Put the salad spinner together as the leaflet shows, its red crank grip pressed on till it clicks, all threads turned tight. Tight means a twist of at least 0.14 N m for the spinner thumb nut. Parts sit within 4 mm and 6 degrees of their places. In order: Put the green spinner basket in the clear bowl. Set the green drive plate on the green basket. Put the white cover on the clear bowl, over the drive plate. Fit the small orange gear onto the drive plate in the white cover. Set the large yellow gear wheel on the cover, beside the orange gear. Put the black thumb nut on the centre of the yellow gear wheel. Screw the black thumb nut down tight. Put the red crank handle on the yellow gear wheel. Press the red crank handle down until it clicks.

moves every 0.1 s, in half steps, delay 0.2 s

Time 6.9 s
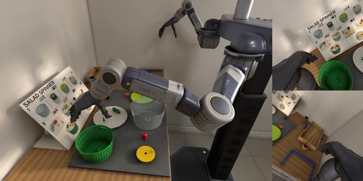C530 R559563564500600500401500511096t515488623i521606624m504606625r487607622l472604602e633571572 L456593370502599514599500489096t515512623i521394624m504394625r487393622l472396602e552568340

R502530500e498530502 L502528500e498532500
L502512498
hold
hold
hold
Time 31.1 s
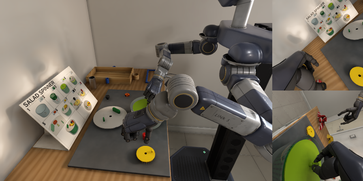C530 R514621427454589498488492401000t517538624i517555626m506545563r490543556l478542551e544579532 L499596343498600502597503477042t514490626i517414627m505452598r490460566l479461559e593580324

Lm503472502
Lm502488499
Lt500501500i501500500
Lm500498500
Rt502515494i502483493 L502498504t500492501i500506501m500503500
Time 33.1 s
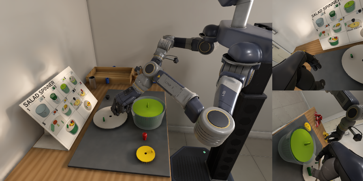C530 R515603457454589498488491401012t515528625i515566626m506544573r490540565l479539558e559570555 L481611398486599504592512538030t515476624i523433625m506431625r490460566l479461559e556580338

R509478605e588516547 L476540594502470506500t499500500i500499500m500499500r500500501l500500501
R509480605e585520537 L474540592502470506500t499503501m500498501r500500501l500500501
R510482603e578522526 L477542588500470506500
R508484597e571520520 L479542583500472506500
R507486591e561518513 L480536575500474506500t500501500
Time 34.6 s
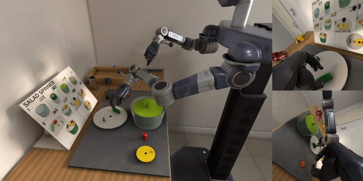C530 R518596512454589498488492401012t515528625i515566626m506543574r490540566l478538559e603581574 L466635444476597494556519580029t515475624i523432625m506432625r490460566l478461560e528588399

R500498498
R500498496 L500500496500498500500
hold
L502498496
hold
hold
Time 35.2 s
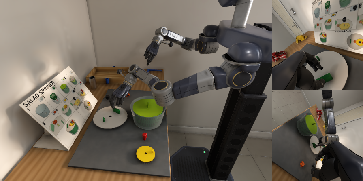C530 R518596512454589498488492401012t515528625i515566626m506543574r490540566l478538559e603581574 L466635444476597493556519581029t515475624i523432625m506432625r490460566l478461560e528588399

L502512496
L504526496
L504530496
L502524498500502500500
L502522498
L502518498
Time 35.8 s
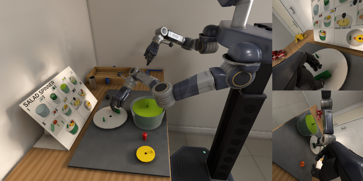C530 R518596512454589498488492401012t515528625i515566626m506543574r490540566l478538559e603581574 L466640444476597493556519581029t515475624i523432625m506432625r490460566l478461560e529590399

L502510498
hold
hold
Lt500496500i500503500m500505500
Lt500495500i500504500
Li500504500m500505500
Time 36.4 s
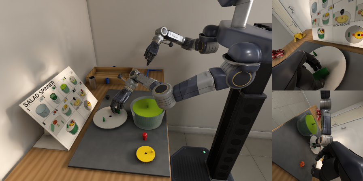C530 R518596512454589498488492401012t515528625i515566626m506543574r490540566l478538559e603581574 L466644444476597493556519580029t515475624i523432625m506432625r490460566l478461560e530592400

Lt500496500i500504500m500505500
Lt500496500i500504500m500505500
Lt500496500i500504500m500506500
Lt500496500i500504500m500501500
Lt500496500i500505500
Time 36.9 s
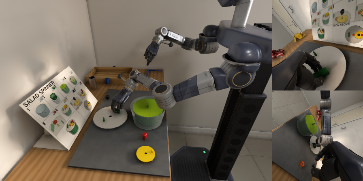C530 R518596512454589498488492401012t515528625i515566626m506543574r490540566l478538559e603581574 L466644444476597494556519580015t515469624i523438625m506439626r490460566l478461560e530592400

Lt500499500i500501500m500503499
Lt501492497i499503498m500507497r500500499l501500499
Lt502485495i499507497m499510496r500500497l501500497
Lt502479492i499510496m499511495
L502496498t502480493m499511495r500500497l501500497
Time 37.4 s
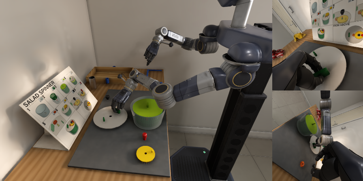C530 R518596512454589498488492401012t515528625i515566626m506543574r490540566l478538559e603581574 L466644444476597494556519580011t515466624i523441625m507441626r490460565l479461559e530592400

L502484496500504500500i498509497r500500497l501500498
L502468496500512500500l500500498
L502460494500522500500r500500497l500500498e493480461
L504456494500532500500e494478447
R502498496 L507456493500538502500r500499497l500499498e497482442
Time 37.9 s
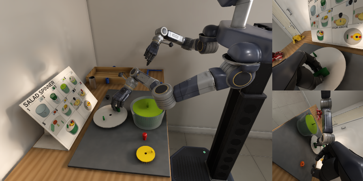C530 R518596512454589498488492401012t515528625i515566626m506543574r490540566l478538559e603581574 L466640444476597495561519577009t515465624i523441625m506442626r490460561l479461555e530591397

L509460493500538502500e501484440
L509460491500538500500
L511460489500538500500r499499498l500499498
L513460487502538500500
L515464489502534500500
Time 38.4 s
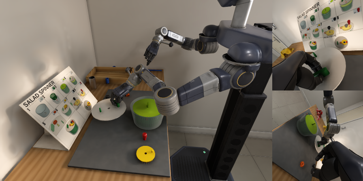C530 R518596512454589498488492401012t515528625i515566626m506543574r490540566l478538559e603581574 L468629442476597503584519551009t515465624i523441625m506442626r490459558l479460553e530586382

L511478491500520500500t501481493r500498499l500499499
hold
hold
hold
hold
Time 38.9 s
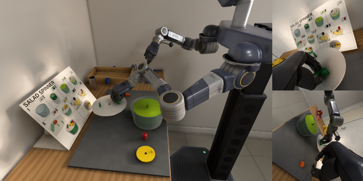C530 R518596512454589498488492401012t515528625i515566626m506543574r490540566l478538559e603581574 L470623441477597509592519533009t515465624i523441625m506442626r490457556l478458550e532584371

L506482497500516502500e506490478
L509468493500530502500e511480459
L513464487500536502500e518482449
L519468484500536502500e525488446
L522470482502536502500e529488444
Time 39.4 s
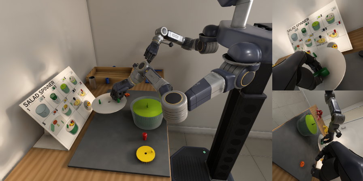C530 R518596512454589498488492401012t515528625i515566626m506543574r490540566l478538559e603581574 L471619440478597511596519520009t515465624i523441625m506442626r490457556l478458550e534582366

L524472482502536500500
L526476482500536500500
L526476482500536502500
L526480480500536502500
L528480478502536500500e535486459
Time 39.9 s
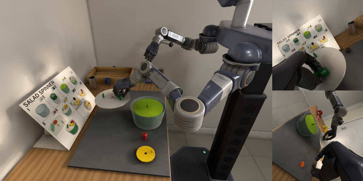C530 R518596512454589498488492401012t515528625i515566626m506543574r490540566l478538559e603581574 L477612436483597518597520486009t515465624i523441625m506442626r490457556l478458550e542579352

L530480478502536500500e535482461
L528482478502536502500e535488465
L528484478500536502500e533494471
L530484478500536502500e530500476
L530486478502536500500e528504480
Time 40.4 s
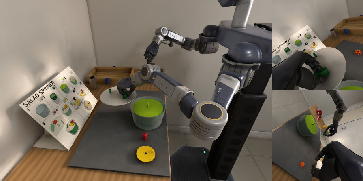C530 R518596512454589498488492401012t515528625i515566626m506543574r490540566l478538559e603581574 L485607431490597524585521452009t515465624i523441625m506442626r490457556l478458550e554575339

L530488478502536500500
L530488478500536502500
L532490481500536502500
L530490480502536500500
L530492478502538500500
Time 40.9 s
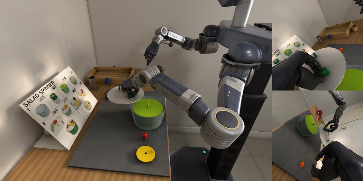C530 R518596512454589498488492401012t515528625i515566626m506543574r490540566l478538559e603581574 L493604426496596526567522429009t515465624i523441625m506442626r490457556l478458550e560578335

L532494479500538500500e504512500
L532494479500536500500e502506500
L532494479502536502500e500512504
L532498481502536500500e498514506
L532502481502536500500e493508507
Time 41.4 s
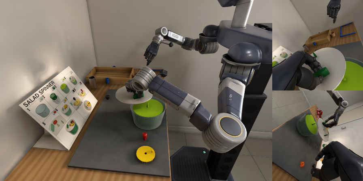C530 R518596512454589498488492401012t515528625i515566626m506543574r490540566l478538559e603581574 L501603420505596527539523411009t515465624i523441625m506442626r490457556l478458550e562582335

L530506480500536500500t500481493i499510496
L528510480500536500500
L525516484500536500500
L521522488502536500500
L515526493502532500500
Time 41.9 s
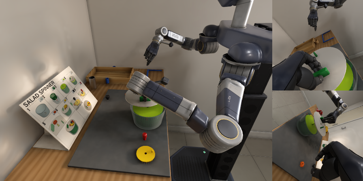C530 R518596512454589498488492401012t515528625i515566626m506543574r490540566l478538559e603581574 L509605415514596525507524403009t515465624i524441625m506441626r490457556l478458550e561585336

L506518497500520500500
hold
hold
hold
L504510500500494498500e506500495
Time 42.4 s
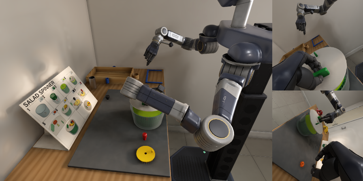C530 R518596512454589498488492401012t515528625i515566626m506543574r490540566l478538559e603581574 L511609414519596522488524404009t514465624i524441625m506441626r490457556l478458550e558588339

L504524500498488498500
L502524498
L502520500
L502518500
L502516500
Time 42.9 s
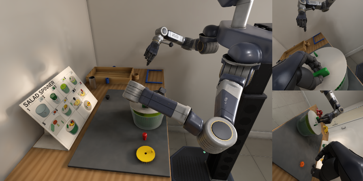C530 R518596512454589498488492401012t515528625i515566626m506543574r490540566l478538559e603581574 L512614414518596522493523403009t514465624i524441625m506441626r490457556l478458550e560589338

L502514498
L502514498
L502512500
L502508500
L504504500
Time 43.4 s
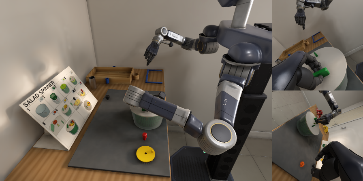C530 R518596512454589498488492401012t515528625i515566626m506543574r490540566l478538559e603581574 L512619414518596522493523403009t514465624i524441625m506441626r490457556l478458550e561592339

hold
hold
hold
R487506493502490500500t500493500i500507500 Lt501490497i499505498m500506498
R469516485502480500500t500487500i500513500 L502496498t501500500i500501500m500501500
R455534480502472500500i500511500 L500496498t500502500i500499500m500499500
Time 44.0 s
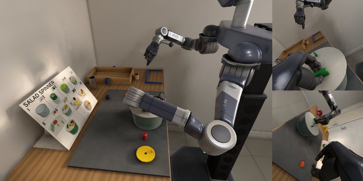C530 R518596512454589498488492401012t515528625i515566626m506543574r490540566l478538559e603581574 L512620414518596522493523403009t514465624i524441625m506441626r490457556l478458550e561593339

R449548480504468500500 L500494500t500502500i500497500m500497500
R450554478504466500500e432514476 L502480500500498500500t500503500i500496500m500496500
R450556478504466502500e432512472 L502464496t500506500i500493500m500492499r500501502l500501501
R450558478502464502500e429512466 L502454478500492500500i500495500r500503504l501502505
R452560478504464502500 L497452458500484500500r500501505l500501504
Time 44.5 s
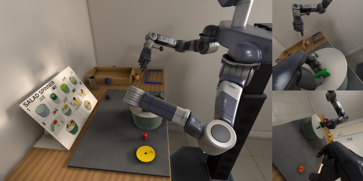C530 R506606506456589489513494401031t515515625i515578626m506543574r490540566l478538559e587584570 L512618414518596522494524403016t515469624i524438625m506438626r490457556l478458550e561592339

R451558480504464502500 L493454435500480500500m500499500r500501503l501502504e533474471
R451560480504466502500 L493456417498478500500i500499500r500499504l501501504e537472469
R451560480504466502500 L492460407498476500500l501501504e540476471
R453560480504466502500 L492464407498476500500r500499503e540480475
R459554485502468502500 L492468407498476500500r500500502l500500502e536480479
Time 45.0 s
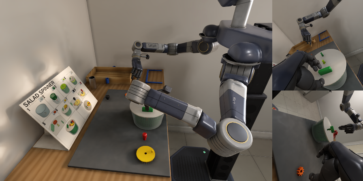C530 R492623500461589477546497411031t515515625i515578626m506543574r490540566l478538559e568587558 L510605400515596524508523403027t515474624i524433625m506432625r490459561l479461556e568585332

R465550487502472502500 L491470409498476500500e532480483
R473542492502478504500 L493474415498478500500r500501501e525482486
R482534495502482504500 L492480423498480500500e519482490
R492520499502490502500 L495486433498484500500r500501501e513486493
R498506500 L495488441498486500500e510488495
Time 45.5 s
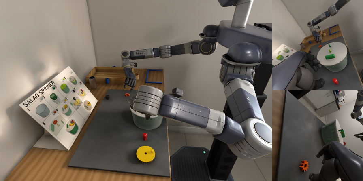C530 R481637495467589468569499427031t515515625i515578626m506543574r490540566l478538559e552586541 L507597375509596525530522407027t515474624i524432625m506432625r490459565l479461559e578580327

L498496454498488500500e508494497
L499502466498490500500e504498498
L499504482500494500500e502496498
Le498498500
hold
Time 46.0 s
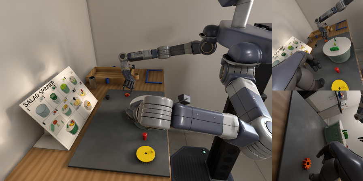C530 R480640494468589467572500431031t515515625i515578626m506543574r490540566l478538559e549586537 L506595360506597525541521411027t515474624i524432625m506432625r490460566l479461560e582578325

hold
hold
hold
R504498502 L504498504
R506498504
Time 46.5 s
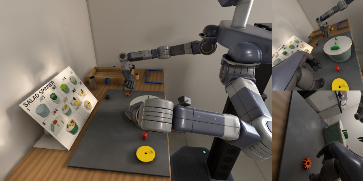C530 R480640494468589467572500430031t515515625i515578626m506543574r490540566l478538559e549586537 L506596359506596526542521412027t515474624i524432625m506432625r490460566l479461560e582578325

hold
hold
hold
R502510500
R502520500
R504524500
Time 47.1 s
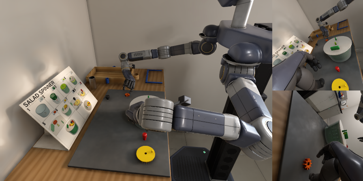C530 R480640495468589467572500430031t515515625i515578626m506543574r490540566l478538559e549586538 L506596360506596526542521412027t515474624i524432625m506432625r490460566l479461560e582578325

R504524500
R502522502
R502518502
R504510500
hold
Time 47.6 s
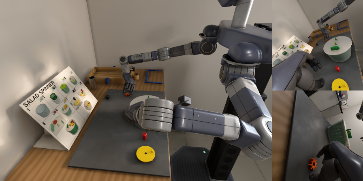C530 R480646495468589467572500430031t515515625i515578626m506543574r490540566l478538559e549588535 L506596360506596526542521412027t515474624i524432625m506432625r490460566l479461560e582578325

hold
Rt500507500i500495500
Rt500508500
Ri500494500
Rt500506500i500494500
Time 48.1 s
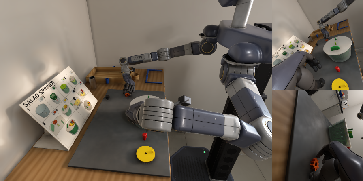C530 R480648495468589467572500430027t515518625i515576626m506543574r490540566l478538559e549589535 L506596360506596526542521412027t515474624i524432625m506432625r490460566l479461560e582578325

Rt500505500i500494500
Rt500505500i500494500
Rt500506500i500493500
Rt500504499i500495499
Rt501509497i501490497m500500498r500500498l501501499
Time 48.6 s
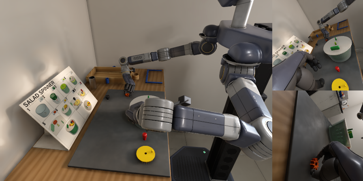C530 R480648495468589467572500430015t515526625i515569626m506543574r490540566l478538559e549589535 L506596360506596526542521412027t515474624i524432625m506432625r490460566l479461560e582578325

Rt501514495i502486495m500500497r500500497l501501497
R502496500t501516496i502486496m500500497
R504482500i502486496m500500497r500500497l501500497
R504466498m500500497r500500497
R511452485m500500497l500500498
R521442468m500500497r500500497l500500498e506486523
